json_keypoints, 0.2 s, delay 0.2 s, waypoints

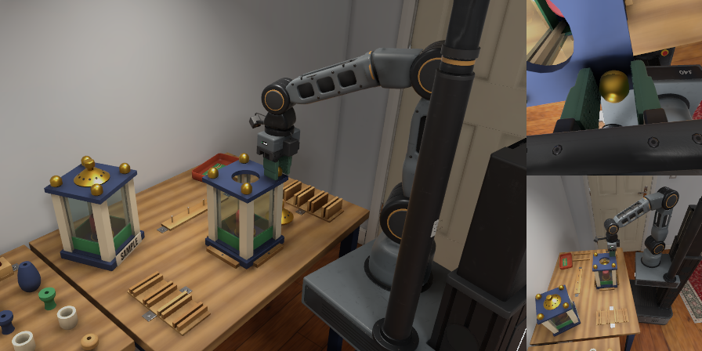R 351 140 1000, 0 1 -100, 13 -99 -1, 33. Base. Camera -392 776 1516, 69 -55 -48, -61 -79 2
{"arm": {"points": [351.1, 138.4, 1120.1, 347.7, 165.9, 1000.4, 354.8, 113.6, 999.9]}, "base": [0.0, 0.0, 0.000]}

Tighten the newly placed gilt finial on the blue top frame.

{"arm": {"points": [351.7, 139.0, 1120.6, 349.5, 149.7, 1000.6, 353.3, 130.0, 1000.5]}, "base": [-0.3, 0.0, 0.000]}
